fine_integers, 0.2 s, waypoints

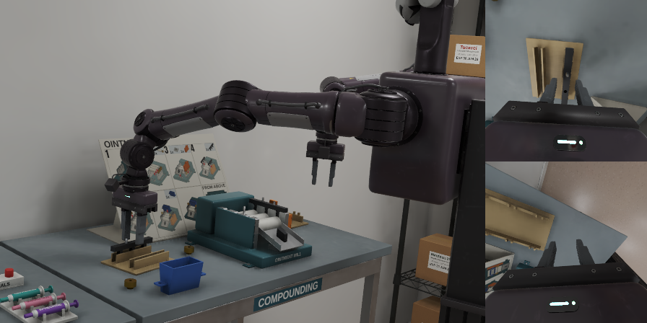R 460 -359 152, 0 0 -100, -95 -32 0, 40. L 655 280 59, 0 0 -100, 100 -5 0, 36. Base. Camera -428 1528 549, 52 -84 -17, -84 -54 8
45970,-35853,15155,-25501,18288,-10,3970,65472,28041,5901,-22800,-21583,-10,3596,0,0,0

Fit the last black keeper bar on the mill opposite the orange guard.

45979,-35847,15150,-25503,18288,-9,3970,65609,28013,4807,-22807,-21588,-28,3596,11,0,1
